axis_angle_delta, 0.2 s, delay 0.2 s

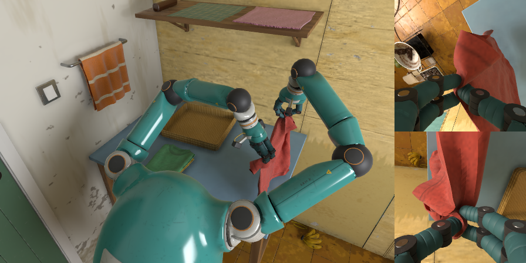R 546 -201 1145, 33 19 -93, -20 97 12, 0, tips 0 -5 142, 12 7 144, -12 6 144. L 321 -204 1105, 15 -40 -91, 53 80 -26, 0, tips 0 6 143, 12 -7 145, -12 -7 145. Base. Camera -355 -358 1718, 68 42 -60, 50 -87 -4

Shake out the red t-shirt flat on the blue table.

right position: -0.2 5.0 -4.1; rotation: 0.78 0.58 0.23 2.1; thumb: 0.0 2.4 -1.6; index: 0.0 -2.0 -1.0; middle: 0.0 -1.9 -1.0
left position: -0.3 5.1 -3.7; rotation: 0.72 0.65 -0.24 5.6; thumb: 0.0 -2.5 -1.7; index: 0.0 2.1 -1.1; middle: 0.0 2.1 -1.2
